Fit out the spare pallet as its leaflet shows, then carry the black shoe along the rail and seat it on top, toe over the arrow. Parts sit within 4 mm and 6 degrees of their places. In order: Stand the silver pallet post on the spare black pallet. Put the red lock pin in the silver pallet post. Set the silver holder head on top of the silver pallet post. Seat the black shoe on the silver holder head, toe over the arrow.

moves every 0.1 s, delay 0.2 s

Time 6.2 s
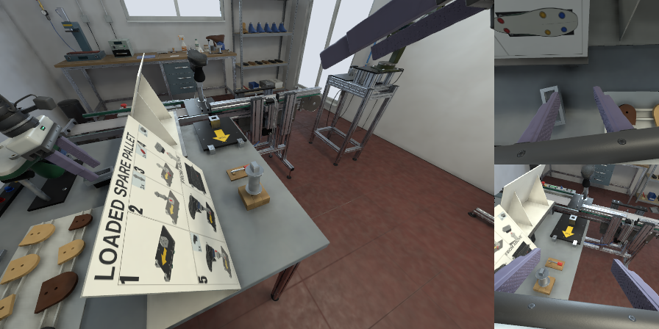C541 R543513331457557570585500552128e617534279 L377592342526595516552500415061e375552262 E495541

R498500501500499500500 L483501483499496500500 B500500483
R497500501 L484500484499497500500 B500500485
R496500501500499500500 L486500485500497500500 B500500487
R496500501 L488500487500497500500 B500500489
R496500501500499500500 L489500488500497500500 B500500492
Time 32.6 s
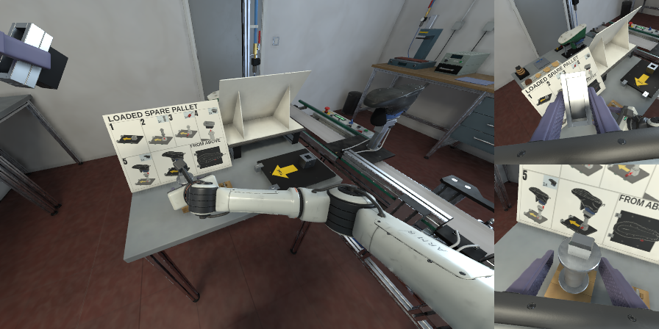C541 R444614350454559567583501556081e550574297 L418513324522557579596500473040e368537251 E495541

R500500500500500500460
R500500500500500500460
R500500500500500500460
hold
R500500500500500500460
R500500500500500500460
R500500500500500500460
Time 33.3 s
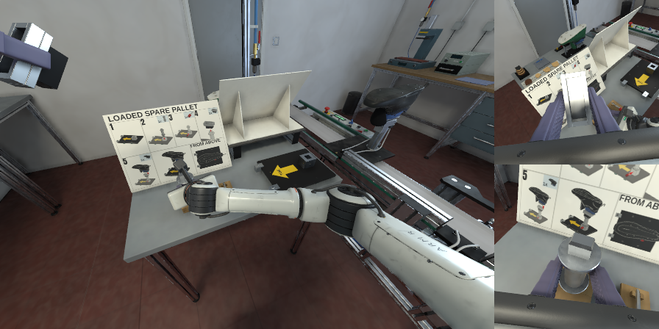C541 R444615350454559567583501556041e550574297 L418513324522557579596500473040e368538250 E495541

R500500500500500500460
R500499499500500500460
R500500500500500500490
R500500500500500500490
R500500500500500500490
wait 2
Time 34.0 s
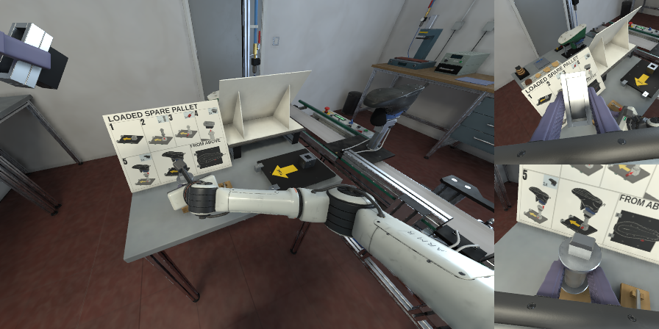C541 R444615350455559567583500556034e550574297 L418513324522557579596500473040e368538251 E495541

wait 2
R500490500
R500480500
R500471500
R502467500
R506465502
R513467506
